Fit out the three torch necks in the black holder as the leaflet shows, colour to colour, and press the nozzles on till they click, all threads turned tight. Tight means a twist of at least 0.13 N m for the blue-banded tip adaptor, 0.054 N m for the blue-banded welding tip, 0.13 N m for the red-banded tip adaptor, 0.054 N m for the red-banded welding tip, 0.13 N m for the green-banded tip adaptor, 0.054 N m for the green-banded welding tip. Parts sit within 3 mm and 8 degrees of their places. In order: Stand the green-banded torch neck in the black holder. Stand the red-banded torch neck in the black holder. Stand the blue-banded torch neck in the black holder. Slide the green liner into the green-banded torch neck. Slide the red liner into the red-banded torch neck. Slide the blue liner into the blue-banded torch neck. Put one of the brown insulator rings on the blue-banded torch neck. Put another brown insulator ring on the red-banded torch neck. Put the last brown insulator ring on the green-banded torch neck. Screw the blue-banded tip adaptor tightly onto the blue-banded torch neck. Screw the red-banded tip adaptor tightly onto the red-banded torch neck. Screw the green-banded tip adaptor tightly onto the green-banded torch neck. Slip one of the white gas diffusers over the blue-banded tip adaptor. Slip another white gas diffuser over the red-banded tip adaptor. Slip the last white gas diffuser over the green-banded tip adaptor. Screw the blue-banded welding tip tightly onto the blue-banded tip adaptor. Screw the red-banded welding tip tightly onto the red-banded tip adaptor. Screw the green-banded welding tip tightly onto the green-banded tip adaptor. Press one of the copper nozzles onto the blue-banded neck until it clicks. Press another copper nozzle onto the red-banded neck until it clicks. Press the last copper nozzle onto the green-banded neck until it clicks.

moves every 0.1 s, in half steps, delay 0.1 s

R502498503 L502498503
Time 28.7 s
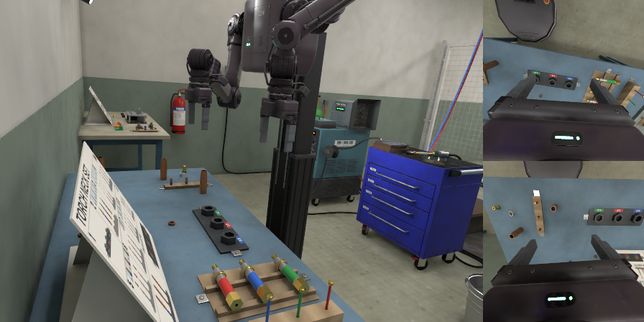C515 R462543523500600500547500412110e486521604 L522544470500600500547500412110e577427457

R502504503 L501504502
R499516503e500516496 L499516503e500520500
R499532503e500534496 L500530504e500536500
R501544502e499542498 L500544504e502548499
R501548502e500542500 L501548502e501552497
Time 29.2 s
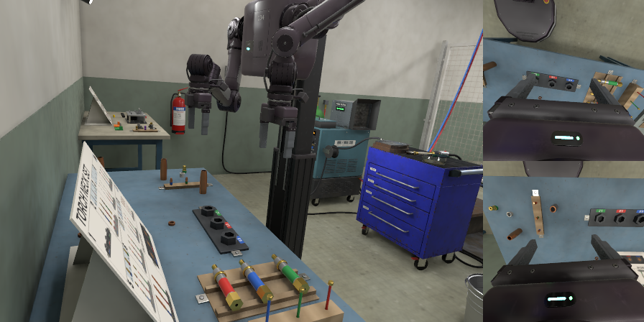C515 R462548523500600500547500412110e486525604 L522550471500600501547500412110e577431457

R500546504e500542500 L501544502e501548497
R500542504e500540500 L501542502e499546498
R502538503e499538498 L502538503e500542500
R502538503e500538496 L500536504e500540500
R501532502e498538494 L499532503e501536502
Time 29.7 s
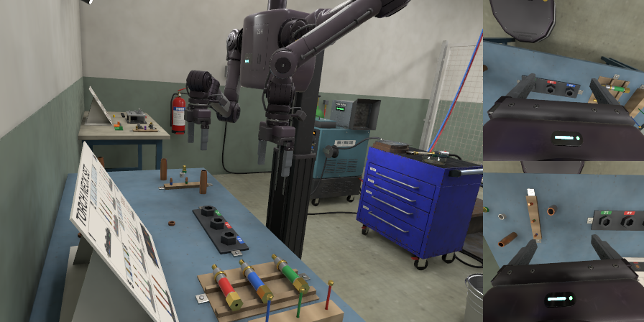C515 R462561523500600500547500412110e486536605 L522562470500600501547500412110e577444456

R501520502e497534492 L501520502e500524504
hold
hold
hold
hold
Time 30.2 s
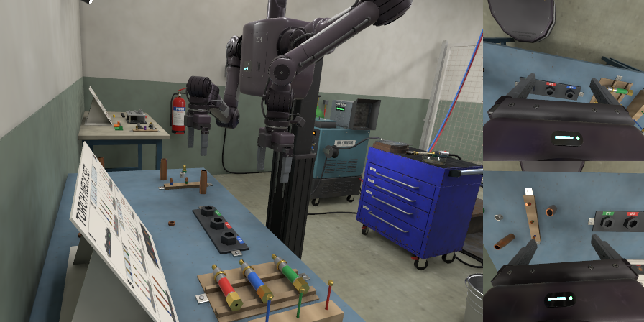C515 R462564523500600500548500412110e486543604 L522566470500600500547500412110e577448457

hold
L505508478503518493460
L511514458506532487460
L508512464504526488460
L506506480502516492460
L505502490500510496460
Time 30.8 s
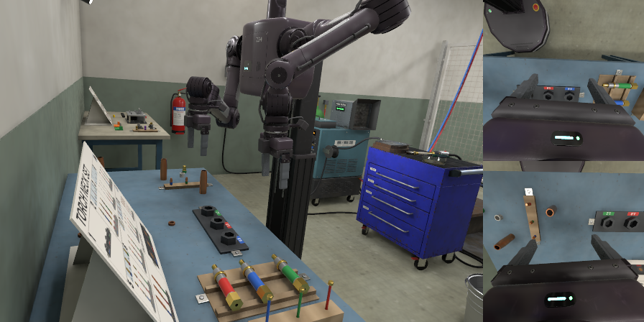C515 R462565523500600500547500412110e486543604 L523569464507600503532500405093e577454455

L504502491500508496467
L504502491500510496500
L504504488500510496500
L504504488500510496500
L502502489500510496500
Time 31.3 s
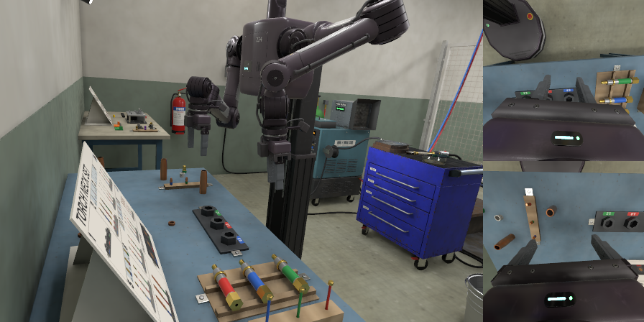C515 R462565523500600500547500412110e486543604 L524570460512599503523500403046e577461454

L502502489500508496500
L505502490501508494500
L509502487501508494500
L509502487500508496500
L506502487500510496500e501528502
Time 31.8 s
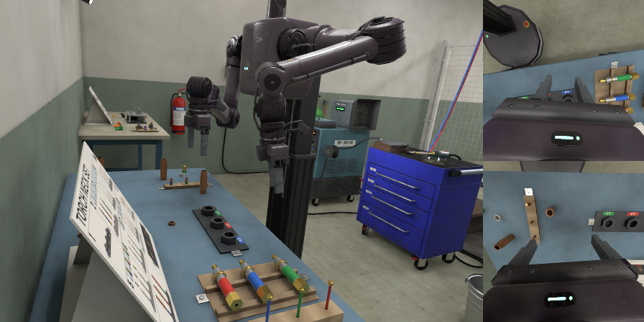C515 R462565523500600500547500412110e486543604 L525571455517599502514500401046e580474454

Re499500498 L504502491501510497500e496526500
L499502491501510497500e492518498
L505504492501510494500e490506495
L504502488500510496500e487502494
L504502488500510496500e489500493
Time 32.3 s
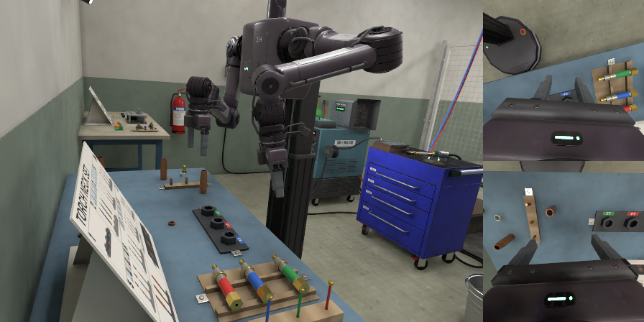C515 R462565523500600500547500412110e486543604 L525572452521598502505501400046e578476454

L506504487500510496500e486500492
L505502485498510494500e486502492
L503502486498510494500e486502492
L503502486500510496500e486498492
L503502486500510496500e486496492
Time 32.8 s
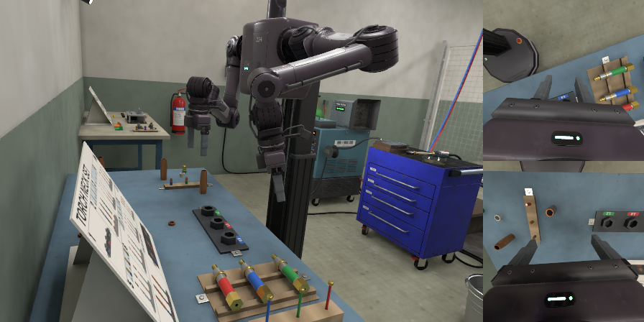C515 R462565523500600500547500412110e486543604 L526573448525597499495500400046e575476452

L505504485498510494500e483498492
L505504485498512494500e484500494
L503502486498512497500e485500495
L503502486498510497500e485500495
L505502485498510494500e485502495
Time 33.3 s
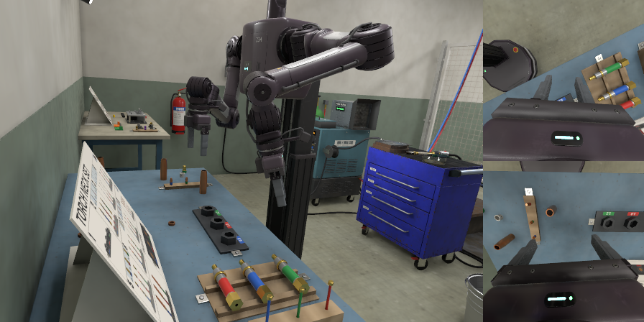C515 R462565523500600500547500412110e486543604 L527575443530595495484500401046e571475451

L505502485498512494500e487498494
L503504486500512496500
L502502485500510496500
L506502487498510494500
L508510460494528487500
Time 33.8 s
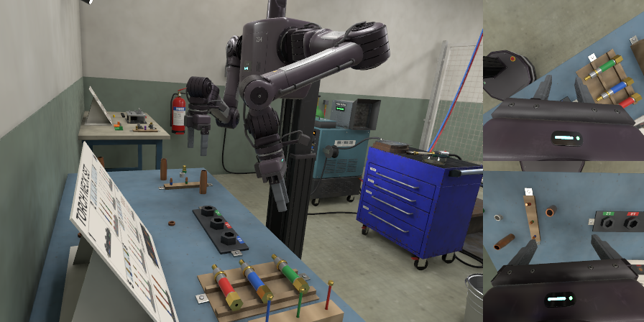C515 R462565523500600500547500412110e486543604 L528576438533594491474500403046e568475450

L513524412488558477500
L514534380481576470500
L512538377476578470500e466516495
L509538395476572477500e486510500
L505536419476560484500e498508501
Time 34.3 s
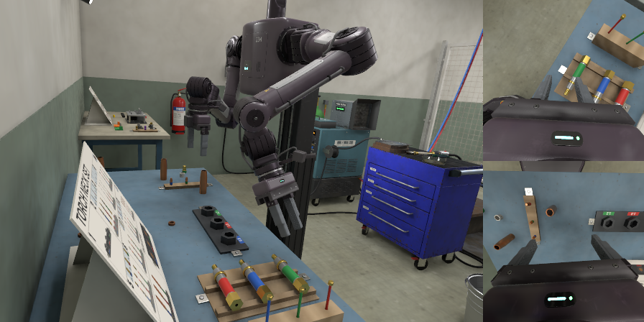C515 R462565523500600500547500412110e486543604 L530584414540583460429500430046e559479449

L505534447479544490500
L498526475487530494500
L498516494492518498500
L498506501496508500500
hold
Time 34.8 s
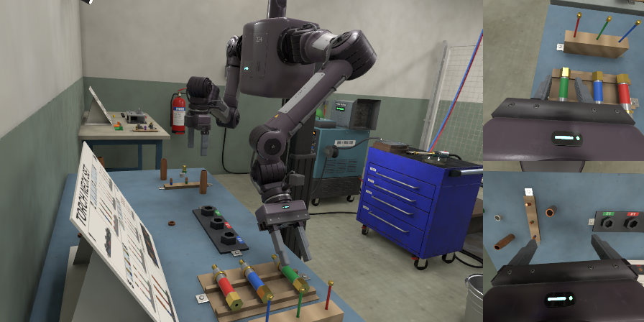C515 R462565523500600500547500412110e486543604 L531593400527571435408500461046e559481449

hold
hold
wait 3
L500496504
hold
hold
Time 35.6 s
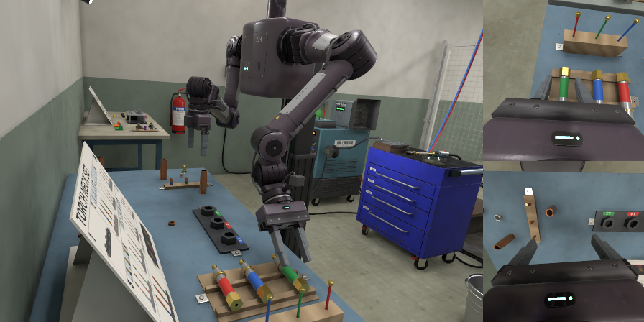C515 R462565523500600500547500412110e486543604 L531593401527571435408500461046e559481449

hold
L498516501
L497534499
L498538501
L498536501500502500500
L499528503
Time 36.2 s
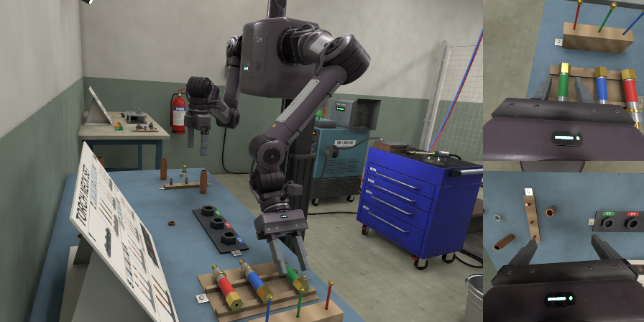C515 R462565523500600500547500412110e486543604 L530599400527571435408500461046e555485449

L502518503500500500460
L502508503500500500460
L499500503500500500460
hold
hold
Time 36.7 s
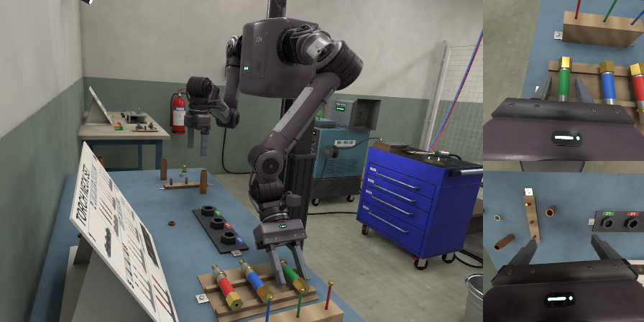C515 R462565523500600500548500412110e486543604 L530604400527571435407500462046e552487449

L501498502500500500467
hold
hold
hold
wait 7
L502474503
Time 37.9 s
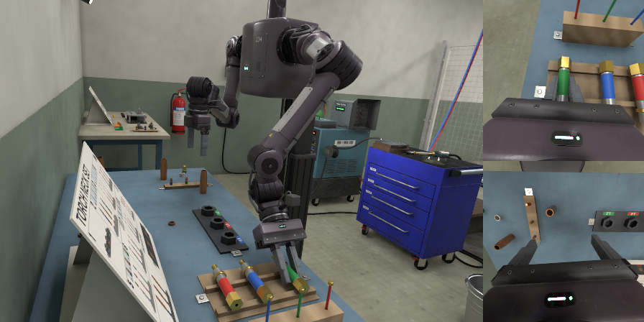C515 R462565523500600500547500412110e486543604 L530604400527571435408500462020e552488449

L502450506504500502500
L490438521514500508500
L476438544527500513500
L458448572538500516500
L441462594545500519500
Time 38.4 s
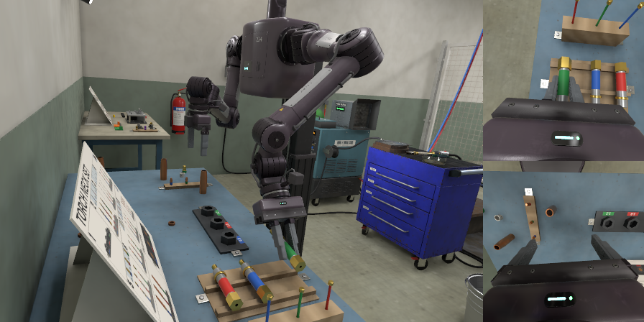C515 R462565523500600500548500412110e486543604 L526591407521582447407500462020e563479449

L431476608551500520500
L427484617552498522500
L425488621552498522500e488494496
L426490623552500522500
L425488621552500522500
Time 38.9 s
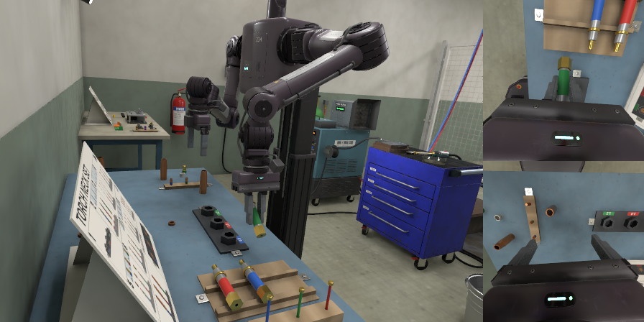C515 R462565523500600500547500412110e486543604 L507586437504600491408500462020e567475450

L426486623554500522500
L426484623553500523500
L428486622552500522500
L429490616552500522500e466516495
L433494607547500522500e462518496
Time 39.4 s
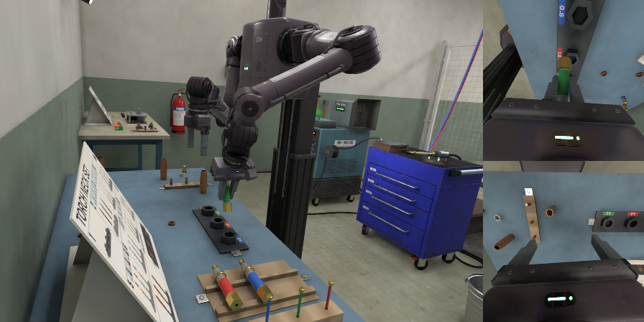C515 R462565523500600500548500412110e486543604 L488583470484591539408500462020e562478449

L447502588540500518500
L462512567532500513500
L476518541523500509500
L491518520513500506500
L500510507
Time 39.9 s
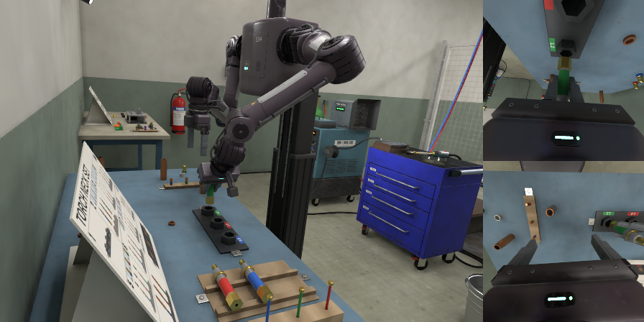C515 R462565523500600500547500412110e486543604 L477586488474572564407500462020e553484449

L500502504501500502500
hold
hold
hold
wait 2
L499504503503500501500
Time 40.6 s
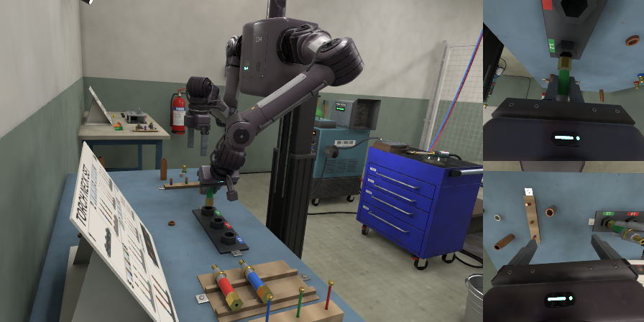C515 R462565523500600500547500412110e486543604 L477587488473571565407500462020e553485449

L497510502504500502500
L498512501
L500508500
hold
L499498503
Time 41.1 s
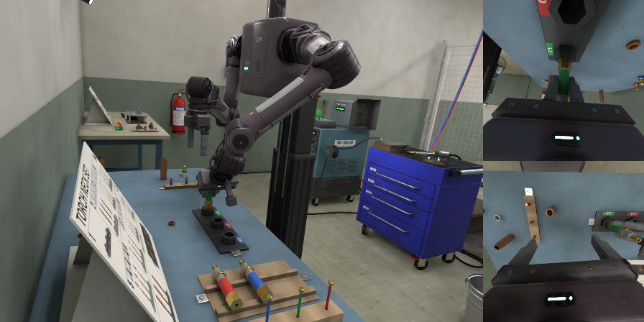C515 R462565523500600500547500412110e486543604 L476590488473569567407500462020e551487449

L501498502
hold
L502498503
hold
L500498504
hold
L499498503
L501500502
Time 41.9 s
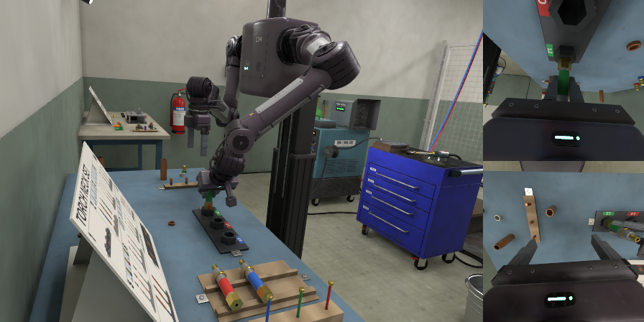C515 R462565523500600500547500412110e486543604 L476591488473569567407500462020e551487449

hold
hold
hold
L501508502
L501516502
L501516502
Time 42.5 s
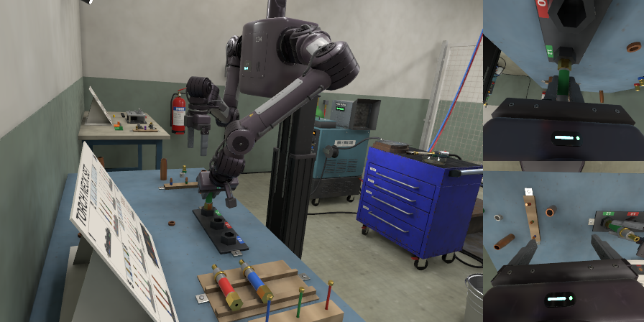C515 R462565523500600500547500412110e486543604 L476592488473569567407500462020e550488450

L499512503500500500520
L499506503
L501500502
hold
hold
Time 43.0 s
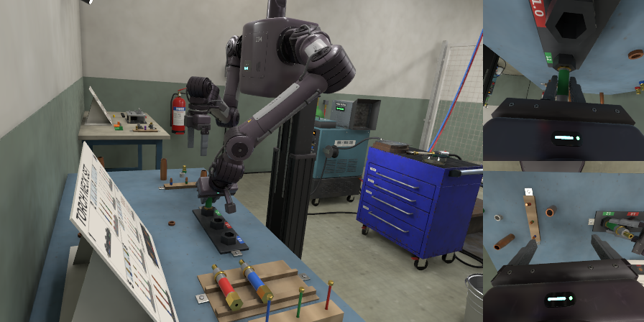C515 R462565523500600500548500412110e486543604 L476595488473569567407500462031e549490450

hold
hold
hold
L507482489
L513466473500500500506
L519456459497500499500
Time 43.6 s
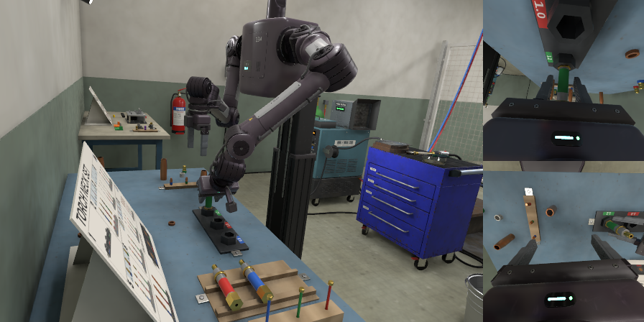C515 R462565523500600500547500412110e486543604 L477593486473569567408500462040e550489450

L523452450491500496500
L524458430475500487500
L525468406458500482500
L527482386448500478500
L527494371443500474500e483472496
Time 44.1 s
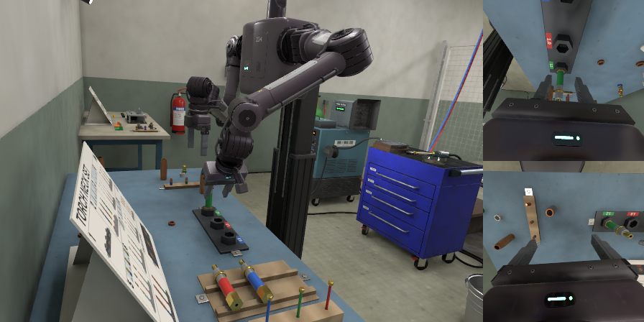C515 R462565523500600500547500412110e486543604 L483583465479585548408500461046e557480449

L524502366441500474500
L523506365441500474500
L523510365441500474500
L523508365441500474500
L523506365441500474500
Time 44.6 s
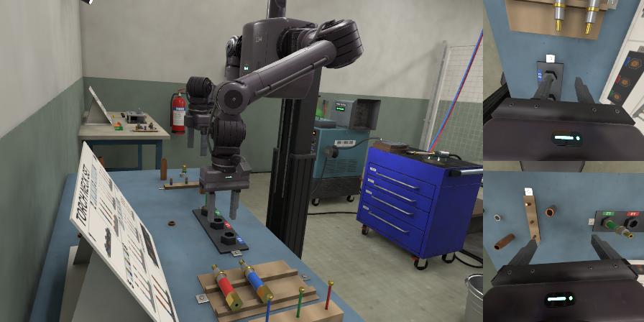C515 R462565523500600500547500412110e486543604 L489584427502600496408500461046e551476448

L522504367440500476500e431508503
L521508376443500477500
L517510385446500478500
L515516408455500481500
L510522434464500485500
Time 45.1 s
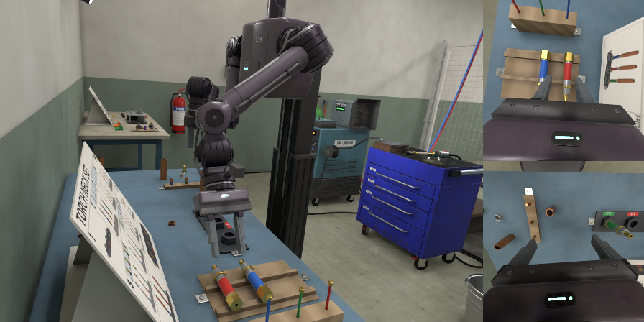C515 R462565523500600500547500412110e486543604 L495587393522583449408501461046e534480449

L507522462475500490500
L501518487482502495500
L500510500
hold
L502498503497500499500
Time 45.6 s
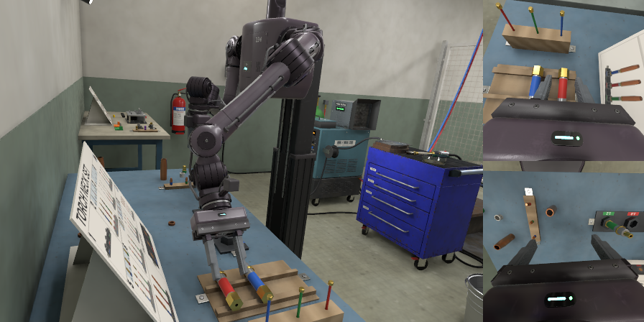C515 R462565523500600500548500412110e486543604 L496592385527572436408500461046e524488453

hold
L501498502500500500500
hold
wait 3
L500496504
hold
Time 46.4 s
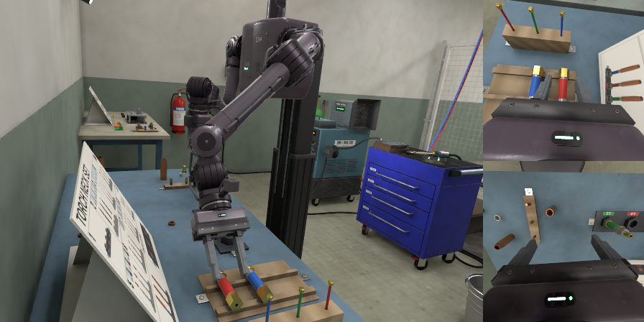C515 R462565523500600500547500412110e486543604 L496593385527571435408500461046e524488453

hold
L502496503
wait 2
L499514503
L499532503500502500500
R499500503 L500540504
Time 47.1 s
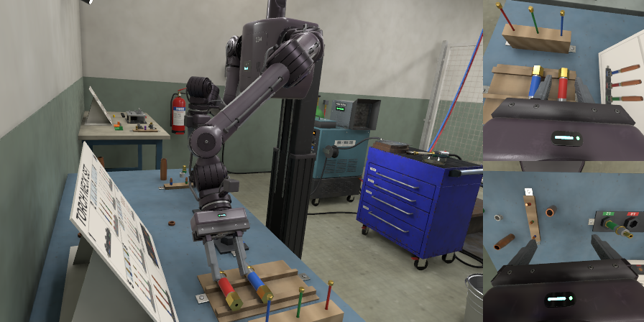C515 R462565523500600500548500412110e486543604 L496594386527571435408500461046e523489454

L500538504
L500528504
L499516503498502501460
L500506504498500501460
L502500503500500500460
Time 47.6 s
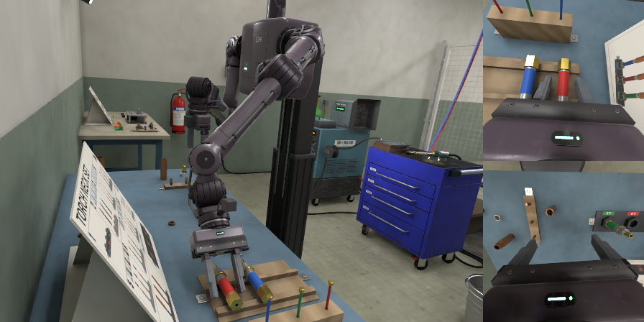C515 R462565523500600500547500412110e486543604 L495603386527571435407500462046e520497458

hold
L501496502500500500466
hold
hold
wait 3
L500470504501500502500
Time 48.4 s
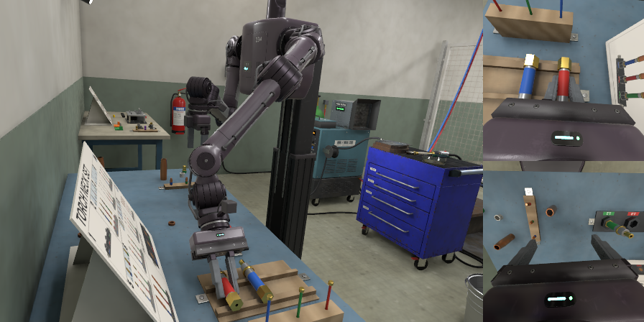C515 R462565523500600500547500412110e486543604 L495604386527571435408500462020e520498458

L501446509507500503500
L500434531523500509500
L495436563541500516500
L489446599554498522500e574434472
L483460629564498526500e572452483
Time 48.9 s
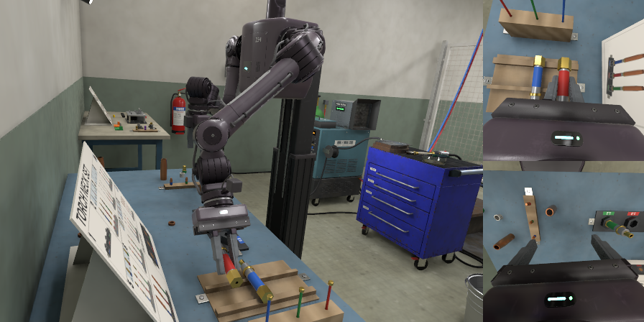C515 R462565523500600500548500412110e486543604 L494592392521583448407500462020e532483450

L479474646568500528500e570474491
L479482650570500529500e563488498
L479482653570500529500
L480482655570500529500
L482484651569500530500
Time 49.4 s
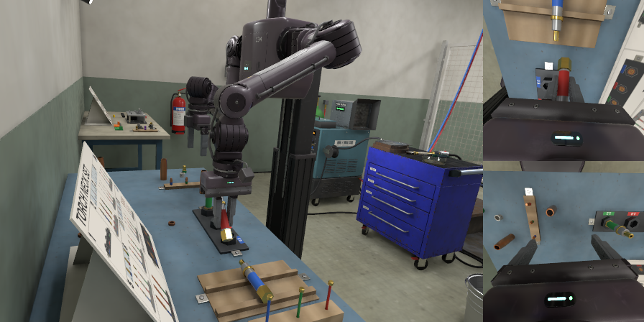C515 R462565523500600500547500412110e486543604 L489585430497600508408500462020e551476448

L481486642566500529500
L485496618555500524500
L488506590545500519500
L492514555532500513500
L497518525520500509500
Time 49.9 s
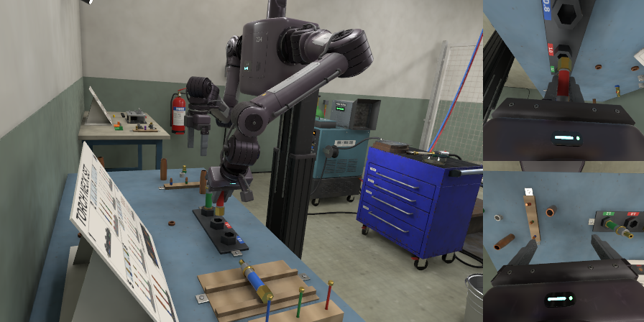C515 R462565523500600500547500412110e486543604 L485584464476577559408500462020e557481449

L500512512
L502502506503500501500
hold
hold
hold
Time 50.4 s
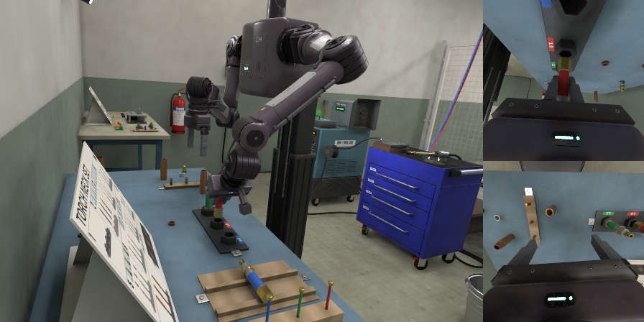C515 R462565523500600500548500412110e486543604 L485587467473571566408501462020e555484449

L501498502
hold
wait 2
L501504502501500502500
L502512499502500503500
L503514501
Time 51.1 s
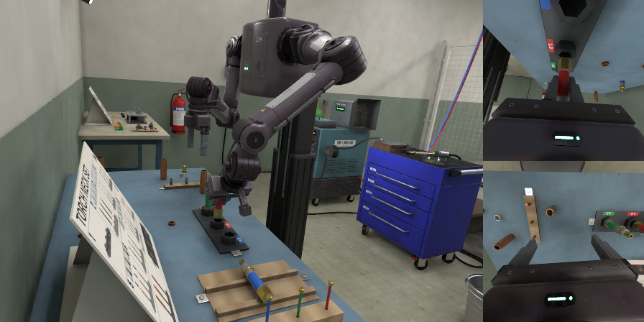C515 R462565523500600500547500412110e486543604 L485588467473570566408500462020e554484449

L501510502
hold
L499498503
L501498502
hold
L504498502
L502498503500500500500
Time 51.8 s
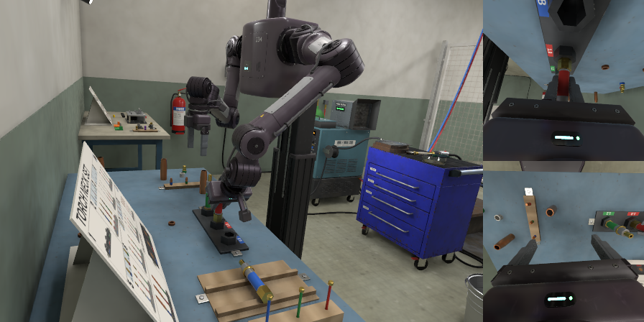C515 R462565523500600500547500412110e486543604 L485591467472569566408500462020e553486449

hold
L499498503
hold
L501500502
hold
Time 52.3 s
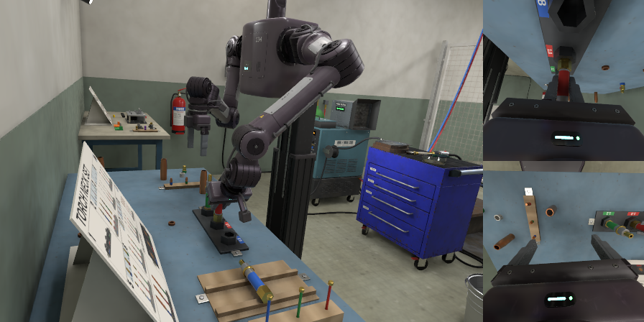C515 R462565523500600500547500412110e486543604 L485591467472569567408500462020e553486449

hold
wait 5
L501508502
L501516502
L501516502e483508499
L501514502500500500520e484504501
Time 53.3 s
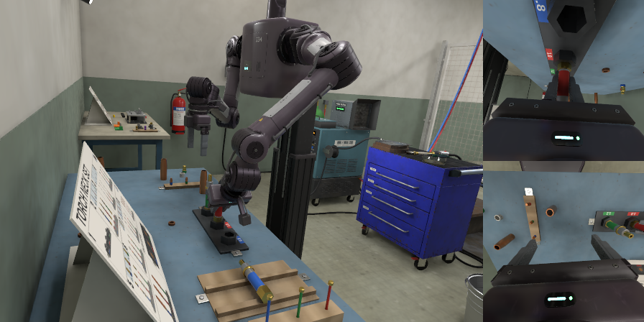C515 R462565523500600500547500412110e486543604 L485594467472569567408500462020e552488450

hold
L501500502
hold
hold
hold
